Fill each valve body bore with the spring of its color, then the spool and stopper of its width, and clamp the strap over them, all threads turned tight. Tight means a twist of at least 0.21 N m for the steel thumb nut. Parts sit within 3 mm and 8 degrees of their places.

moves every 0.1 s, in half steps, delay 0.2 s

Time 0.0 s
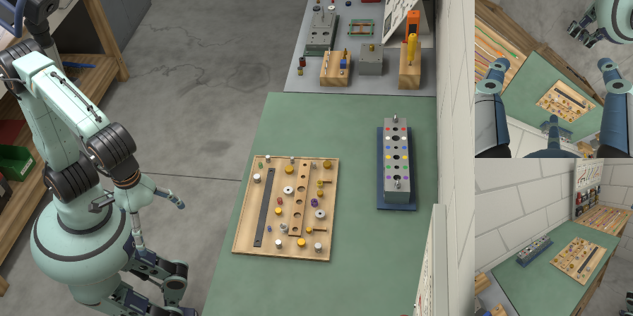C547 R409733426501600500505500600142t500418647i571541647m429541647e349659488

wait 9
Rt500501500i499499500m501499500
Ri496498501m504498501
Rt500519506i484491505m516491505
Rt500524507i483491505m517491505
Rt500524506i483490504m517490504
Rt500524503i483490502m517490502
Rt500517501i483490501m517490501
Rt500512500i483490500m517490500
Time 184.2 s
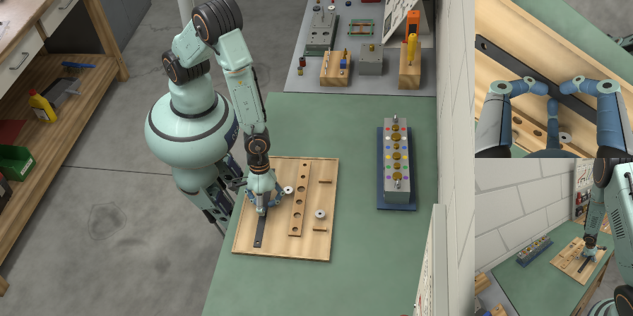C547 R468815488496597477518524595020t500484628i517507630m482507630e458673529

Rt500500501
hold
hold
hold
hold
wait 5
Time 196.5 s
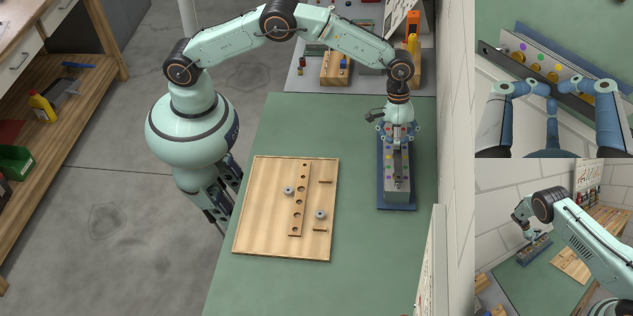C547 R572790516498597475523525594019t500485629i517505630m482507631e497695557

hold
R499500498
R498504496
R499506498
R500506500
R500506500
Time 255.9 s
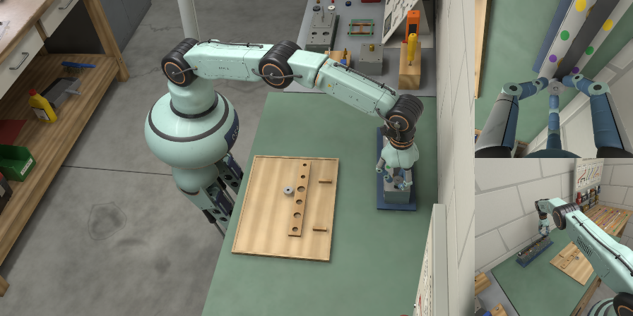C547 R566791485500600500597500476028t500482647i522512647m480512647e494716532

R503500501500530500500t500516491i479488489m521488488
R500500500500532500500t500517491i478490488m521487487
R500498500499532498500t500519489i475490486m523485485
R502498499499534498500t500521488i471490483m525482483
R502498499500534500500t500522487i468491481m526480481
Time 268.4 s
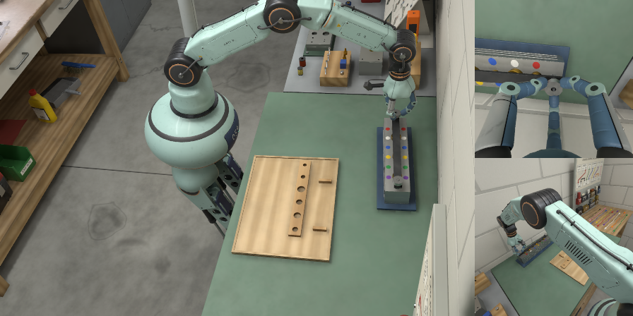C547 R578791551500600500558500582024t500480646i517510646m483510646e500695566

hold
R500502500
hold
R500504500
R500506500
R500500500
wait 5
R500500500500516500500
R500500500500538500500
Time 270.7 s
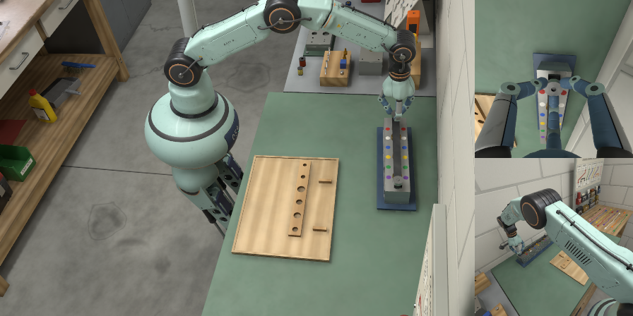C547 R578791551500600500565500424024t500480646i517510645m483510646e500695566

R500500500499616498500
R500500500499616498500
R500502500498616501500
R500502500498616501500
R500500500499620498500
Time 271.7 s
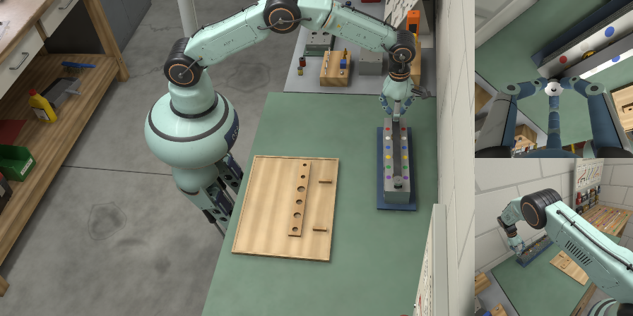C547 R578791551500600500401500489024t500480646i517510646m483510646e500695566

R500500500500504500500
hold
Rt500510495i487493493m513492493
Rt500504498i495498498m504497498
R500502500500496500500t500499500i501500500m499500500
R500502500500482500500t500497500i503501500m497501500
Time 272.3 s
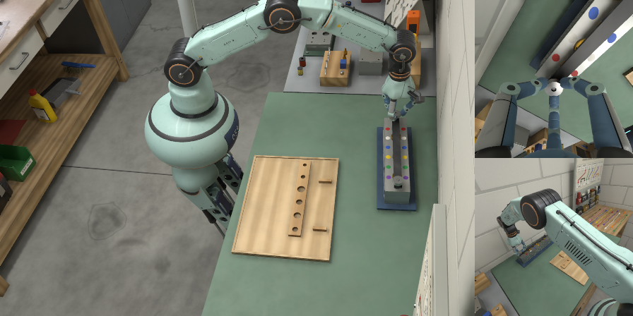C547 R578791551500600500400500501024t500480646i517510646m483510646e500695566

R500500500500462500500t500496500i503502500m497502500
R500500500500428500500
R500500500500398500500i502501500m498501500
R500500500501386502500t500499500i502501500m498501500
R500498500501382502500t500499501i502501501
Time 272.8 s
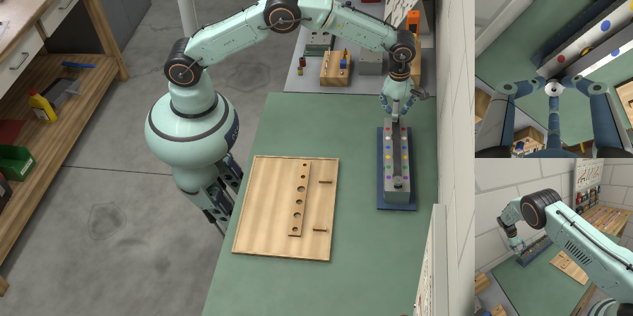C547 R578791551500600500408500461032t500476646i520512646m479512646e500695566

R500500500503380501500t500498501
R500500500503380501500
R499500498502382499500
R500498500502382499500
R500498500501384502500
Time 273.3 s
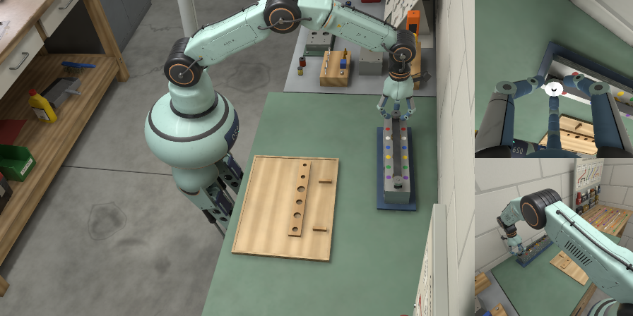C547 R578791551500600500494500400037t500474647i523513647m478513646e500695566

R500500500501380502500
R500500500500382500500
R500500500500380500500
R500500500501380502500
R500500500501382502500
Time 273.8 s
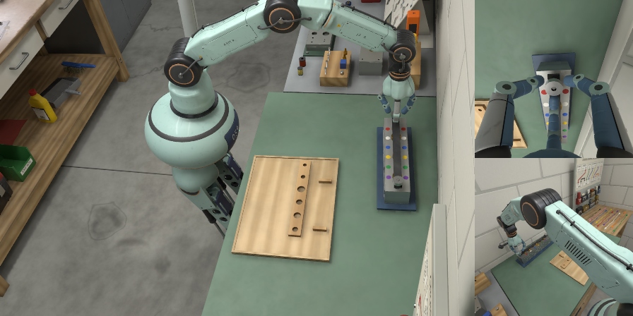C547 R578790551500600500586499450037t500474647i523514647m478513646e500695567

R500498500503384501500
R500498500503380501500
R499500498500384500500
R500500500500382500500
R500500500500380500500
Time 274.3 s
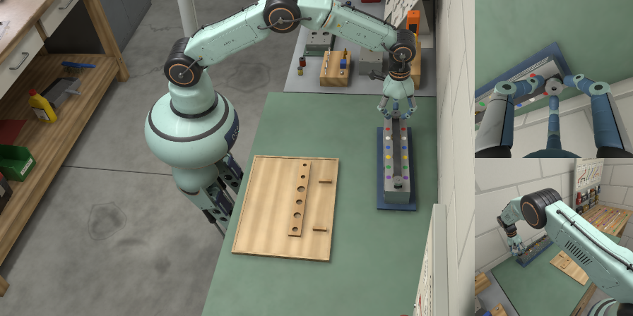C547 R578790551500600500584500555037t500474647i523514647m478513646e499695566

R500500500501382502500
R500498500501382502500
R500500500500382500500
R500500500502382499500
R500500500501382502500
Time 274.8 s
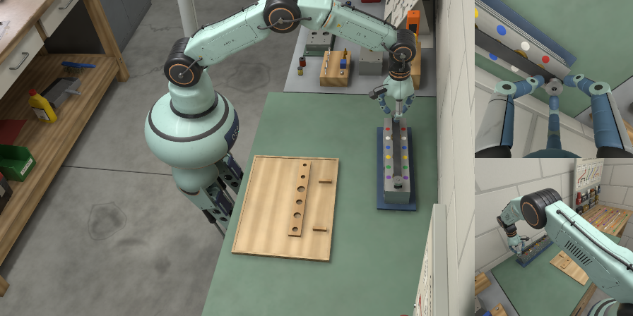C547 R578790551500600500488500599037t500474647i523514647m478513646e499695566

R499500498501380502500
R500498500500392500500
R500498500502430499500
hold
R500502500500496500500
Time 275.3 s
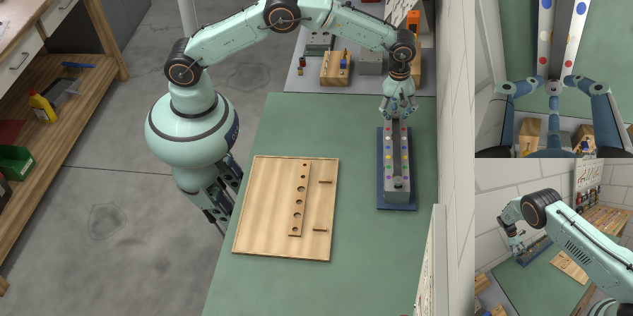C547 R578790551500600500409500540037t500474647i523514647m478513646e499695566

R500500500
hold
Rt500505500i495497500m503498500
R500500500500502500500
R500500500500504500500t500505500i495497500m503498500
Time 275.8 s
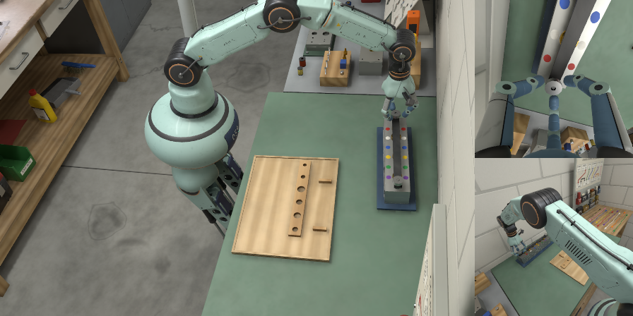C547 R578790551500600500407500536035t500475647i522513647m478513646e499695566

R500500500500508500500t500504500i497498500m504498500
R500500500500518500500t500503499i497498498m503498499
R500500500500554500500t500508496i490494494m509494495
R500502500500592500500t500513494i483491491m515490492
R500500500498610501500m515490492
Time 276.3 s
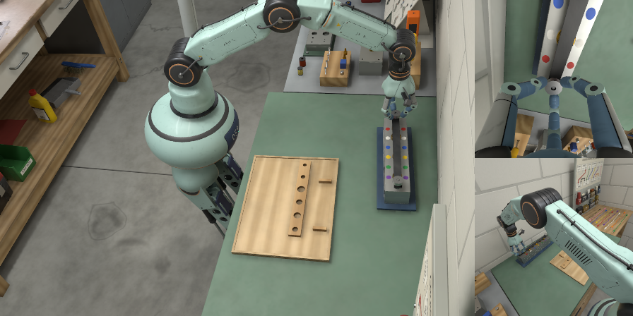C547 R578790551500600500416500554025t500480646i517510646m482511646e499695566

R500498500497614499500t500513494i482491491m516490492
R500500500497612499500m516489491
R500500500499610498500i482491490
R500500500500612500500
R499500498500614500500
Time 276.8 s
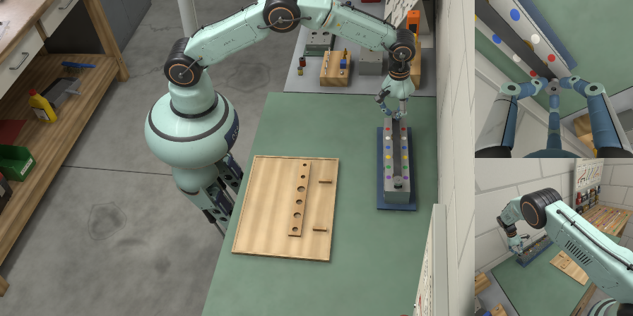C547 R578790551500600500503500600024t500480646i517509646m483511646e499695566

R501500497500612500500
R501498497499610498500
R499500498497610499500
R499500498498612501500
R501500497500612500500
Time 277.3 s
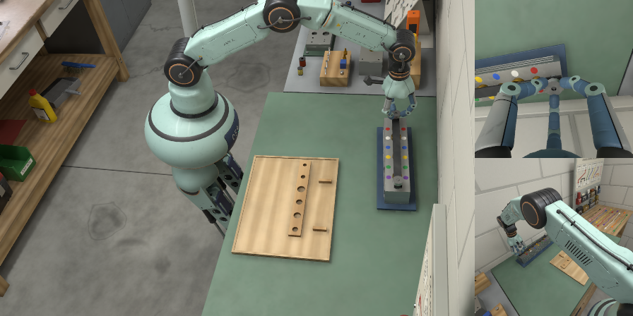C547 R578790551500600500589500546024t500481646i517509646m483511646e499695566

R499500498499612498500
R498498496499610498500
R498500496500610500500
R499500498498614501500
R499500498498612501500
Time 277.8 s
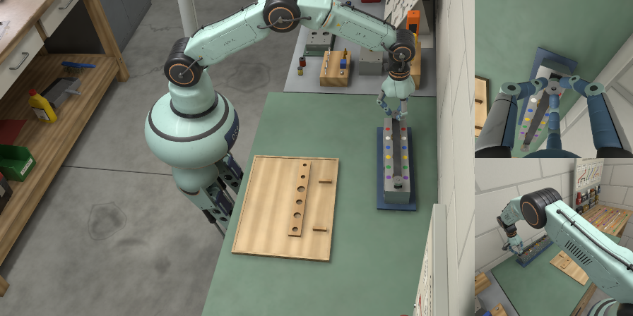C547 R578790551500600500585500447024t500480646i517509646m483511645e499695566

R498500496499612498500
R498500496499610498500
R497500499498610501500t500514493i481493490m514489491
R497500499498612501500
R497500499500612500500
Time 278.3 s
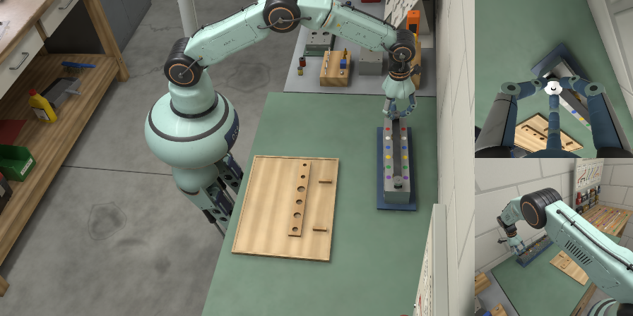C547 R578790551500600500496500400024t500480646i517509646m483510645e500695566

R497498499499614498500
R497500499498610501500
R497500499498612501500
R497500499500612500500
R498498501499606498500
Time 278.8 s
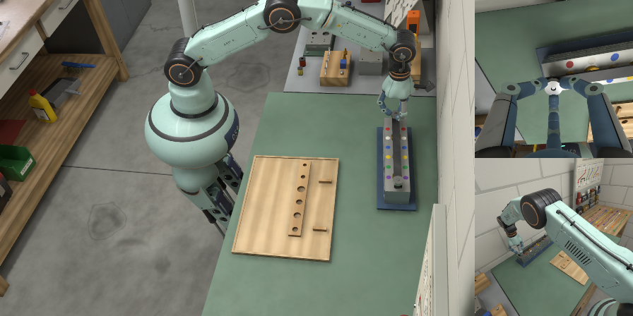C547 R578790551500600500412500453024t500480646i516510646m482510645e500695566

R498498501498566501500
Ri483492491m516490491
R498500501500504500500
hold
hold
